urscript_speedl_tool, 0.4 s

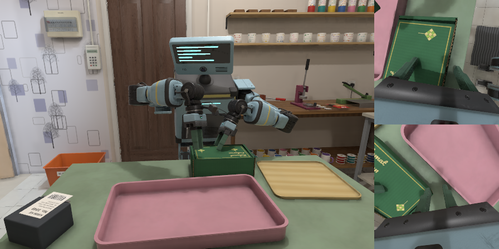R 39 319 845, 9 95 -30, -45 -23 -86, 30. L 132 386 1005, -47 82 -32, -7 33 94, 91. Base. Camera 472, 0 27 96, 100 1 0

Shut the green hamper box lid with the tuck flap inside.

speedl(in_tool([-0.036, 0.021, -0.023, -0.26, 0.09, -0.66]), a=5) # right
rq_move(186) # right
speedl(in_tool([0.000, 0.000, 0.000, 0.00, 0.00, 0.00]), a=5) # left
rq_move(46) # left
set_base([0.000, 0.000, 0.000])
